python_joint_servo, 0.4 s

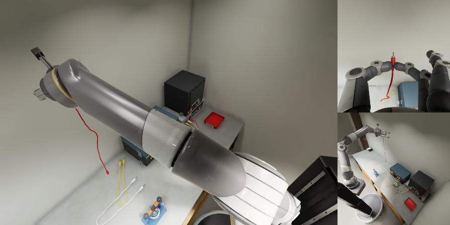R joints -40 35 -73 66 -4 44 96, 817 -169 712, 70 -59 -40, -57 -80 17, 4, tips 0 -16 158, 30 94 176, 0 11 161, -30 94 176. Torso joints 822. Base. Camera 378 272 1017, 11 -74 -67, -99 -14 -1
arm.servo_j([-0.693, 0.610, -1.271, 1.145, -0.061, 0.775, 1.667])
arm.gripper.move(0.004)
arm.move_thumb(0.000, -0.016, 0.158)
arm.move_index(0.030, 0.094, 0.176)
arm.move_middle(0.000, 0.011, 0.161)
arm.move_ring(-0.030, 0.094, 0.176)
torso.move(0.822)
base.move(0.000, 0.000, 0.000)

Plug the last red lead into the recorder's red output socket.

arm.servo_j([-0.760, 0.525, -1.307, 1.212, -0.103, 0.817, 1.613])
arm.gripper.move(0.000)
arm.move_thumb(0.000, -0.005, 0.151)
arm.move_middle(0.000, -0.007, 0.149)
